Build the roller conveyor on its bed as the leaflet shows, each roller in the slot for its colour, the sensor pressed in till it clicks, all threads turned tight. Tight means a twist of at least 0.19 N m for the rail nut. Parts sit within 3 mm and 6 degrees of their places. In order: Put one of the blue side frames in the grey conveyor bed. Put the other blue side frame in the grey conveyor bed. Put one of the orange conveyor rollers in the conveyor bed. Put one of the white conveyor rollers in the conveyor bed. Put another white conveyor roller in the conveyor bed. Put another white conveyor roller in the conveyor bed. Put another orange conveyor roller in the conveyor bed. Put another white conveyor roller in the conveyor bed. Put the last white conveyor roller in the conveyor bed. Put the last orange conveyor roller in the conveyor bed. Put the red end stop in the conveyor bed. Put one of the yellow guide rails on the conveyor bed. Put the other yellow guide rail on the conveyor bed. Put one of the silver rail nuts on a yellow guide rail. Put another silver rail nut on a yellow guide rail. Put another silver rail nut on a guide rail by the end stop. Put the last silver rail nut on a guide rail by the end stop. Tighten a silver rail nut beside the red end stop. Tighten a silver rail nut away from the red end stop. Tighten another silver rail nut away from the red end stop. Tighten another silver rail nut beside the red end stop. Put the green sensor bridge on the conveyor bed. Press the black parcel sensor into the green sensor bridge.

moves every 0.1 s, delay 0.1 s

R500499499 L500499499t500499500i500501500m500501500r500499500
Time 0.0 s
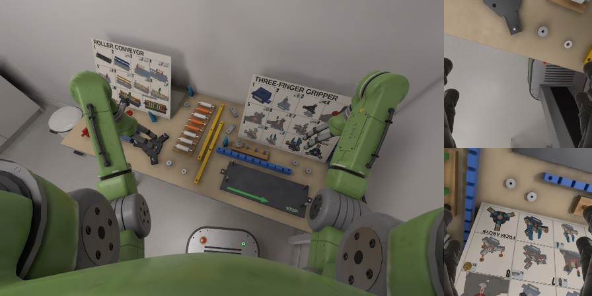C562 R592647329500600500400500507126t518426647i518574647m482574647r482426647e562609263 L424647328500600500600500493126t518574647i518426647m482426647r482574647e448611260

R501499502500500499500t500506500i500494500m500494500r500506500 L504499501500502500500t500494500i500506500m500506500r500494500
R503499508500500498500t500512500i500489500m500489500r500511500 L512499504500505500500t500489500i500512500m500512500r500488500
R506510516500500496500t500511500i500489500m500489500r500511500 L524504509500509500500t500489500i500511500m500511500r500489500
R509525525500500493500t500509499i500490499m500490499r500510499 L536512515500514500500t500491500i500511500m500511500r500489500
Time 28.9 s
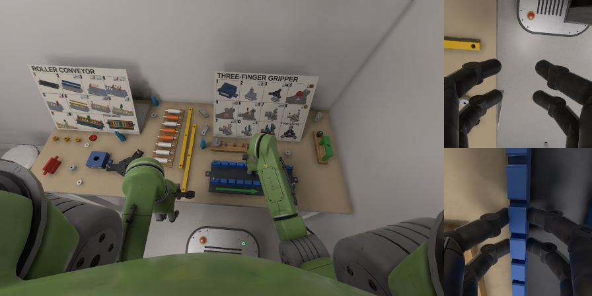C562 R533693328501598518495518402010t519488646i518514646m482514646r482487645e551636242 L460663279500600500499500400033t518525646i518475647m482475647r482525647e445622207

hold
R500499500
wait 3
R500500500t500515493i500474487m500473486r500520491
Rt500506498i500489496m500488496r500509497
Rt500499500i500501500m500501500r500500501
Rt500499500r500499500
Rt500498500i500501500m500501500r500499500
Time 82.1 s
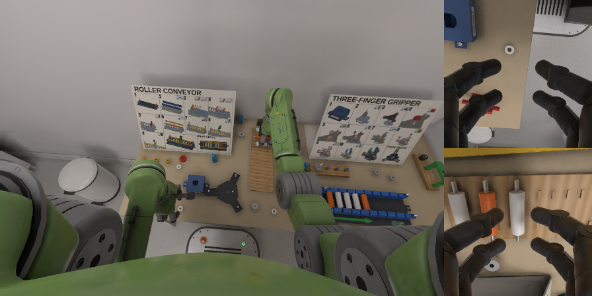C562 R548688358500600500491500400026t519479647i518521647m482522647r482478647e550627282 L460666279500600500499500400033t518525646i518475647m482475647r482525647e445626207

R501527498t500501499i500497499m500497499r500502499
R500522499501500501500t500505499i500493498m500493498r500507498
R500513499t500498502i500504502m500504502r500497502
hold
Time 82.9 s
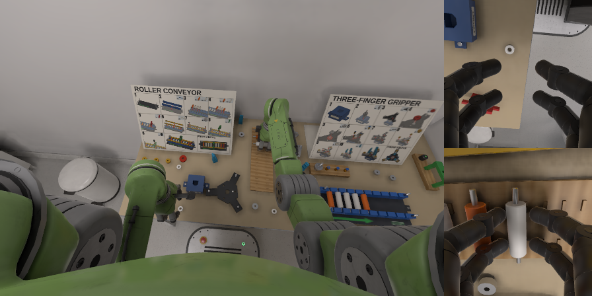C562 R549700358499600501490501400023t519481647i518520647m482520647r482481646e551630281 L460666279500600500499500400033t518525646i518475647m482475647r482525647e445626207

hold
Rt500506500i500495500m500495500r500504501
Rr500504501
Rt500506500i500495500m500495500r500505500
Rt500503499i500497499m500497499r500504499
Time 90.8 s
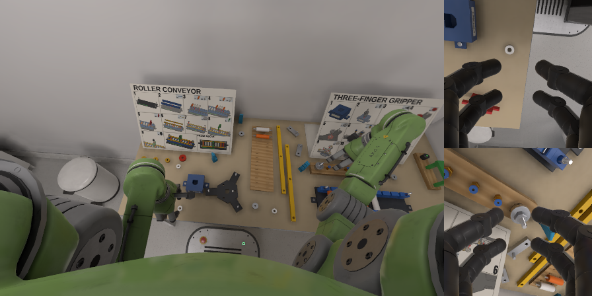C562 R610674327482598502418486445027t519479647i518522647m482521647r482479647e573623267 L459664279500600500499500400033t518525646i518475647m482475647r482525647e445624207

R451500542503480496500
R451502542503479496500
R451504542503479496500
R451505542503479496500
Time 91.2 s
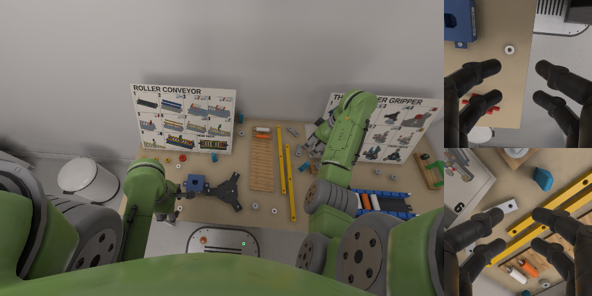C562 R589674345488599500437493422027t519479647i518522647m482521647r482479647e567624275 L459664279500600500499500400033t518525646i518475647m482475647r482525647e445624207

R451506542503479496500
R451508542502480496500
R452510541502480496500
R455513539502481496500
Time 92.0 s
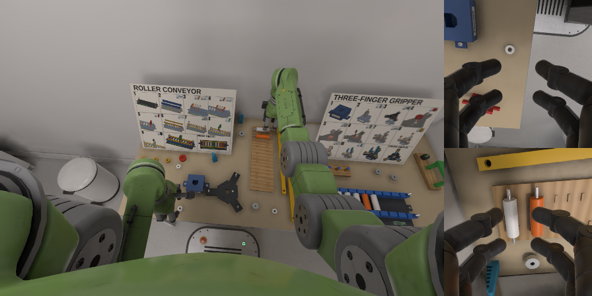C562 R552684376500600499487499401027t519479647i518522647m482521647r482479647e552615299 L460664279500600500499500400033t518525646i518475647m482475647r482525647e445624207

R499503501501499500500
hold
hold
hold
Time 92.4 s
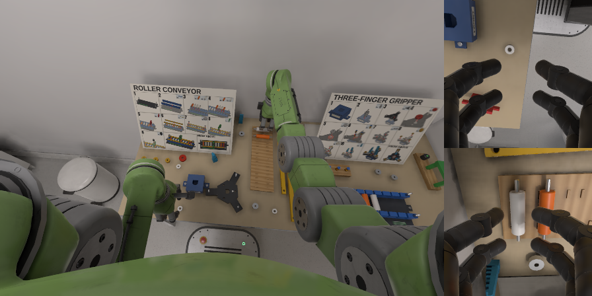C562 R550686378500600500491500400027t519479647i518522647m482521647r482479647e551614302 L460664279500600500499500400033t518525646i518475647m482475647r482525647e445624207

R500501500t500501500i500499500m500499500r500501500
R500511499t500503499i500496499m500496499r500504499
R501522499t500507498i500491497m500491497r500509497
R501527498t500501500i500499500m500499500r500501500
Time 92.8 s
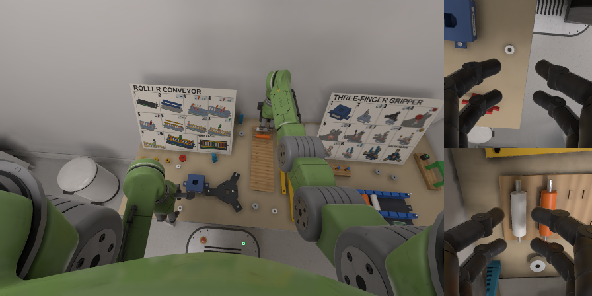C562 R550688378500600500491500400025t519480647i518521647m482520646r482480647e551614302 L460664279500600500499500400033t518525646i518475647m482475647r482525647e445624207

R500522500
R500513499
hold
hold
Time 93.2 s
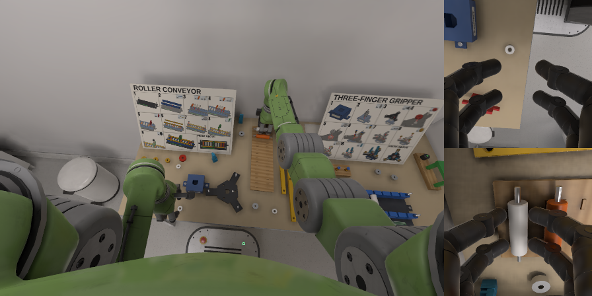C562 R550698378500600500491500400021t519481646i518519646m482519646r482481646e551614304 L460664279500600500499500400033t518525646i518475647m482475647r482525647e445624207

Rr500499500
hold
R500500499
Rt500505500i500495500m500496500r500505500
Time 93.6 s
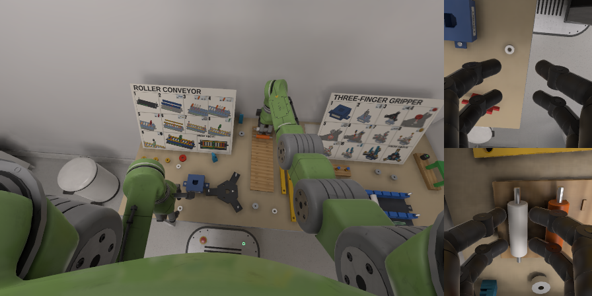C562 R550698378500600500491500400022t519481646i518519647m482519646r482481646e551614304 L460664279500600500499500400033t518525646i518475647m482475647r482525647e445624207

Rr500505500
Rt500505500i500495500m500495500r500505500
Rt500501499i500498499m500499499r500501499
Rt500507497i500489496m500490496r500510496
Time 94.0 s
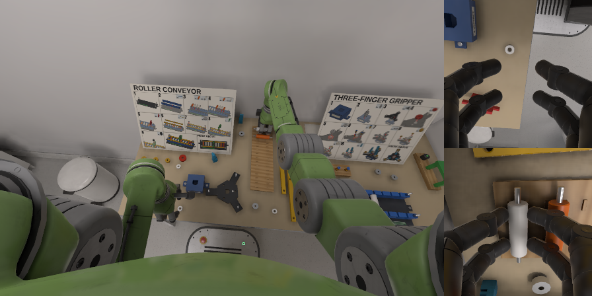C562 R550698378500600500491500400017t519484647i518517647m482517647r482484647e551614304 L460664279500600500499500400033t518525646i518475647m482475647r482525647e445624207

Rt500513494i500481491m500482492r500518492
Rt500517493i500477489m500477490r500522490
Rm500479490
R500493499
R500483499m500479491
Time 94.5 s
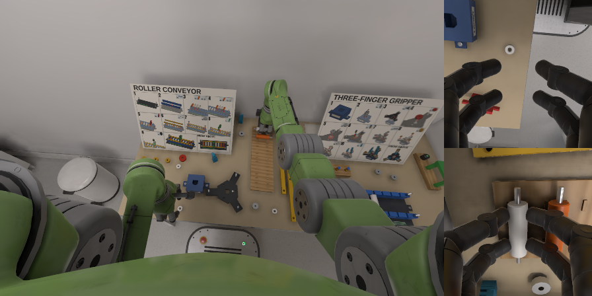C562 R550698378500600500491500400014t519486646i518515646m482515646r482485646e551614304 L460664279500600500499500400033t518525646i518475647m482475647r482525647e445624207

R503474497500502500500
R508469493500504501500
R518469484500507502500
R531470474500512503500
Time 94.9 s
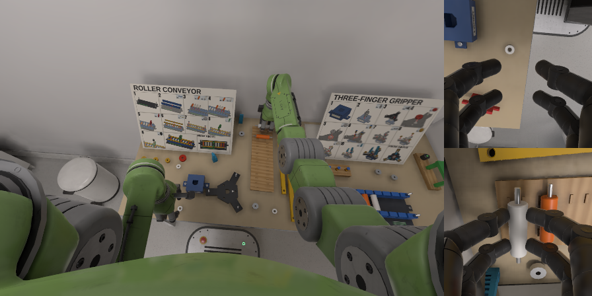C562 R552689377500600501488501401013t519486646i518515646m482515646r482485646e552616300 L460664279500600500499500400033t518525646i518475647m482475647r482525647e445624207

R542475465499516504500
R549480460499519504500
R551486458498520505500
R552489457497521505500
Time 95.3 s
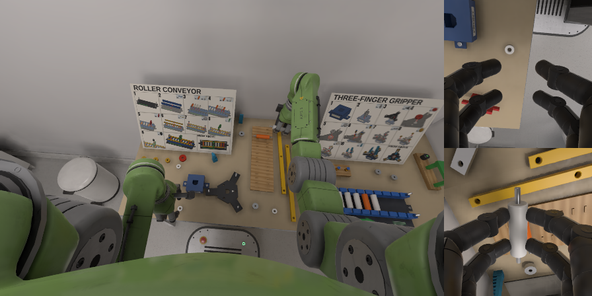C562 R567678365495600502467500405013t519486646i518515646m482515646r482485646e559621287 L460664279500600500499500400033t518525646i518475647m482475647r482525647e445624207

R553491457497521505500
R553493456497521504500e519499476 Le500501500
R553495456497521504500
R553497456496521505500
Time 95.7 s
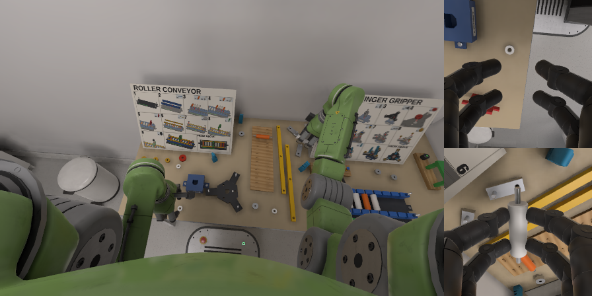C562 R589674347488599502441495420013t519486646i518515646m482515646r482485646e567624276 L459665279500600500499500400033t518525646i518475647m482475647r482525647e445625207

R554499455496521505500
R554499456496521505500
R554501456495521505500
R553502456495520504500
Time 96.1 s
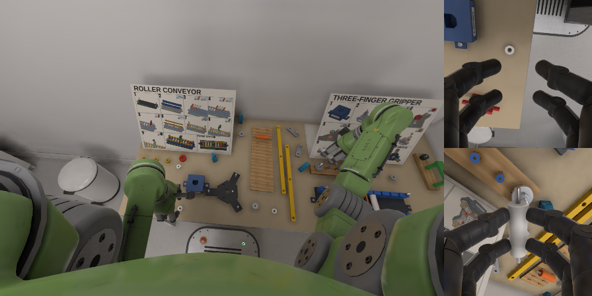C562 R611674330481598503420486441013t519486646i518515646m482515646r482485646e575623269 L459665279500600500499500400033t518525646i518475647m482475647r482525647e445625207

R552504456495520504500
R553504456495521504500
R553505456494521505500
R552507456494520505500
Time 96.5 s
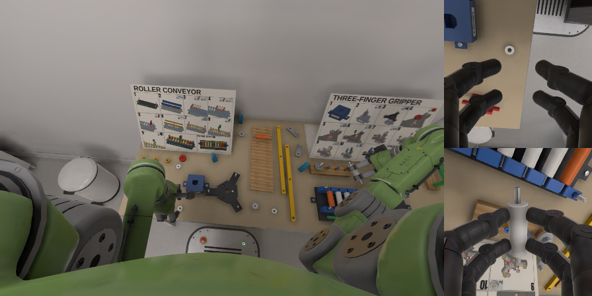C562 R633676312475597503408477468013t519486646i518515646m482515646r482485646e587621265 L459665279500600500499500400033t518525646i518475647m482475647r482525647e445625207

R550511458494519504500
R547515461494518503500
R537519468495514502500
R524521479497509501500
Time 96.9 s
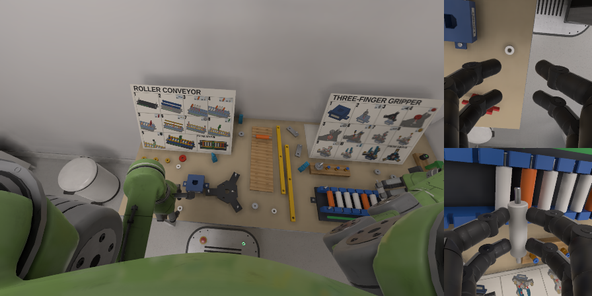C562 R652680297468595502405469494013t519486646i518515646m482515646r482485646e604615262 L459665279500600500499500400033t518525646i518475647m482475647r482525647e445625208

R512517489498505500500
R504508497
R500501500500501498500
hold
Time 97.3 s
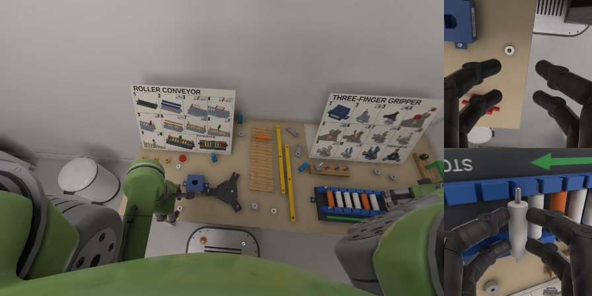C562 R661687289466594502406466507013t519486646i518515646m482515646r482485646e611613262 L459665279500600500499500400033t518525646i518475647m482475647r482525647e445625208

hold
R499503500501499499500
R499508500501498499500
R498511500
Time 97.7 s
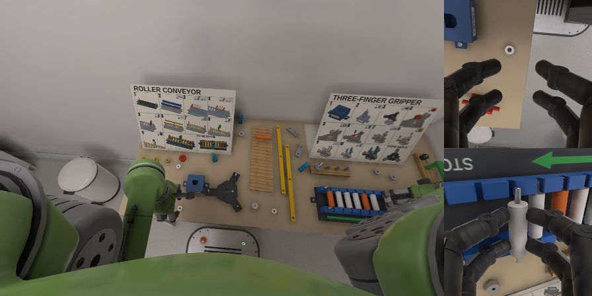C562 R662688289467595503406467507013t519486646i518515646m482515646r482485646e611614261 L459665279500600500499500400033t518525646i518475647m482475647r482525647e445625208

R499511500
R499510500
R499508500
R499505500
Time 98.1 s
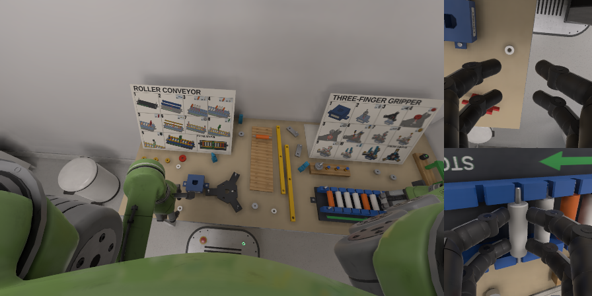C562 R661693289468595503406467506013t519486646i518515646m482515646r482485646e611614262 L459665279500600500499500400033t518525646i518475647m482475647r482525647e445625208

hold
hold
hold
Rt500508497i500488496m500489496r500511496
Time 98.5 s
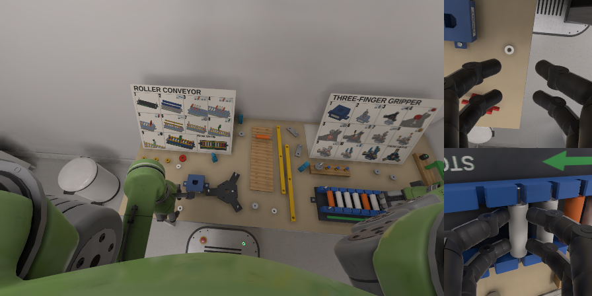C562 R662694289468595503406468506013t519486646i518515646m482515646r482485646e612614262 L459665279500600500499500400033t518525646i518475647m482475647r482525647e445625208

Rt500499500i500499500m500499500r500501500
Ri500501500m500501500r500499500
Rt500498500i500501500m500501500r500498500
Rt500498500i500501500m500501500r500498500
Rt500497500i500502500m500502500r500497500
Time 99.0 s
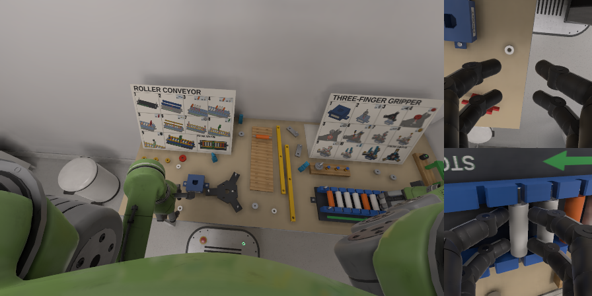C562 R662694289468595503405468506017t519484646i518518647m482517646r482484646e612614262 L459665279500600500499500400033t518525646i518475647m482475647r482525647e445625208

Rt500497500i500503500m500503500r500497500
R499499499
Rt500498500
Rr500499500
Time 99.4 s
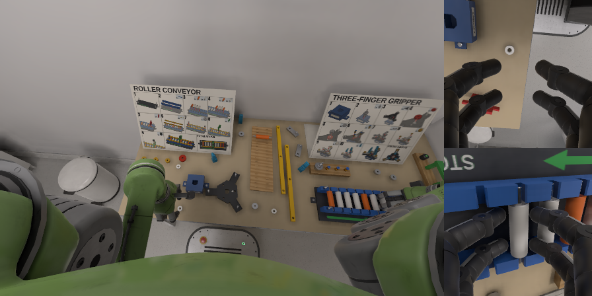C562 R661694289468595503406468506023t519481646i518520647m482520646r482481646e612614262 L459665279500600500499500400033t518525646i518475647m482475647r482525647e445625208

R499493499
R499484500
R497476501500499500500r500499500
R492472504501497500500m500501500
